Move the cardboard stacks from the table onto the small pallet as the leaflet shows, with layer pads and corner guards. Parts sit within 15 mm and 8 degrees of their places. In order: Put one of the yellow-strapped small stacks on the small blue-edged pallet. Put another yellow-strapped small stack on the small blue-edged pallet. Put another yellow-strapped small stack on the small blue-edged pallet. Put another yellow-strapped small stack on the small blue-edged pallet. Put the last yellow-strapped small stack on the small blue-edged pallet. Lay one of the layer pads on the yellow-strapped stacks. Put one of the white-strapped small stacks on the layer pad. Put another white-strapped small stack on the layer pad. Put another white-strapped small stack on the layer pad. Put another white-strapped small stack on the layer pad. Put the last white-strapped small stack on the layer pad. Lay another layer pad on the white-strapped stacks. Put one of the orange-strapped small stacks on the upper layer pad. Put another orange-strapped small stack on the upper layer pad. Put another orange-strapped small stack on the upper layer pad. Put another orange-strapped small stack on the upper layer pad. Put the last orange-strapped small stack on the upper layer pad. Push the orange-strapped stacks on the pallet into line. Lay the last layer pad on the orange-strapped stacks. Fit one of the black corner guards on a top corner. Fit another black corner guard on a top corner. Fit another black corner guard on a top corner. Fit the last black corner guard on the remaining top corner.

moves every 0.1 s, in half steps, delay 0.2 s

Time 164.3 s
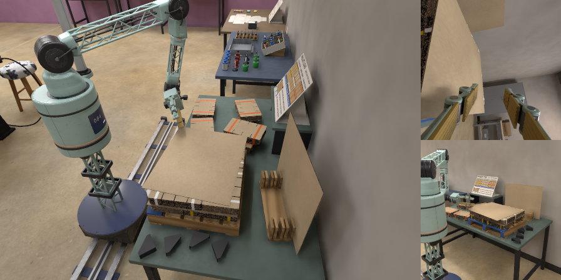C539 R452692534519508402472405487060e450569626

R550496514526526492500
R551498516527524493511
R554502516529524494500
R555504517531522495512
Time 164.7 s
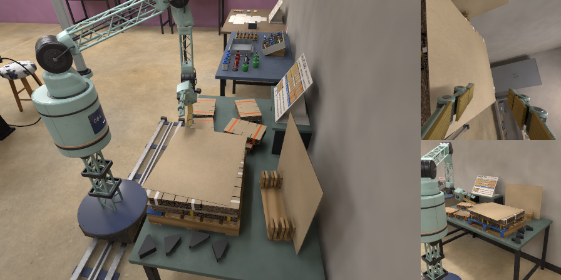C539 R462691537499524403462410478078e454553613

R557508518533520496500
R559510519535520495513
R561514518535518495500
R563516519537516497515
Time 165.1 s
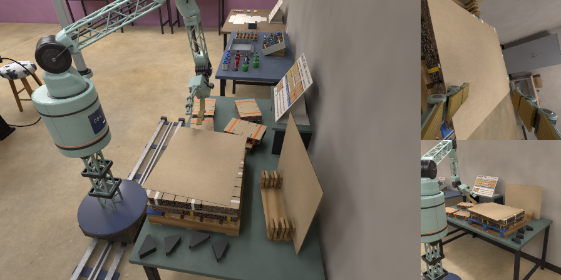C539 R474692541484544412455417467099e456542601

R564520522537514497500
R567522524540512496517
R569526525541508494500
R571528526542506492519
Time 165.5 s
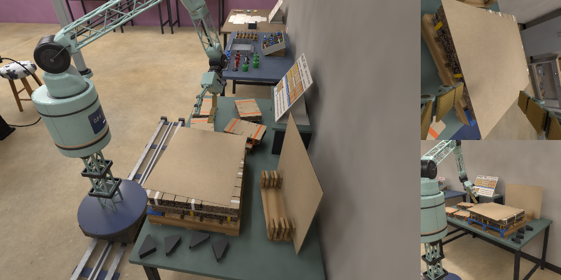C539 R488695546474564428448428454123e459535588

R573532525542504492500
R577536527542502492522
R580542529541500490500
R584546531540496487515
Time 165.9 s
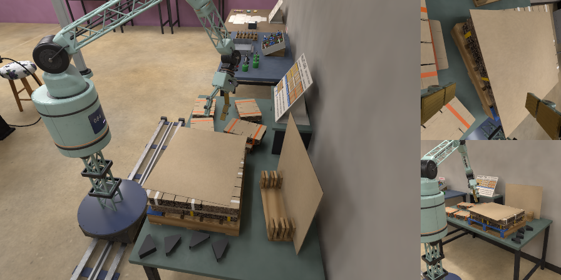C539 R503700552472582450444444439151e462534576

R585548532540492484500
R587550533539488481500
R589556534537486480500
R589558534533482480500
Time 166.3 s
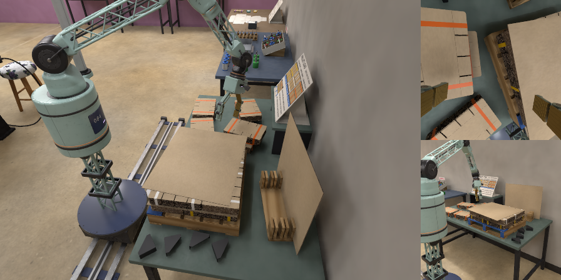C539 R521709559478594473442466426174e466538566

R583556533528480477500
R572552531522480478500
R552538522516484481500
R531526514511490486500
